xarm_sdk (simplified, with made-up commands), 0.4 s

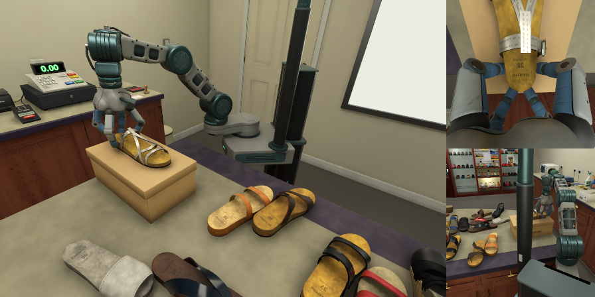R 553 328 142, 6 1 -100, 100 1 6, 50, tips 0 -46 156, 48 0 155, 0 22 155, -21 0 154. Camera 304 998 473, -12 -86 -50, -99 11 4
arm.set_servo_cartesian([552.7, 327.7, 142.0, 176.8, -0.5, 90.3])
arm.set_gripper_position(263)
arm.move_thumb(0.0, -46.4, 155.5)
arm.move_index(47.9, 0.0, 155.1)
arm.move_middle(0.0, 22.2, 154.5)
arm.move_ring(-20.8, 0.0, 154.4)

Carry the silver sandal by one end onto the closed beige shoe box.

arm.set_servo_cartesian([552.5, 327.7, 143.1, 176.7, -0.3, 90.3])
arm.set_gripper_position(538)
arm.move_thumb(0.0, -69.0, 156.7)
arm.move_index(70.1, 0.0, 156.8)
arm.move_middle(0.0, 58.5, 157.1)
arm.move_ring(-58.2, 0.0, 157.0)
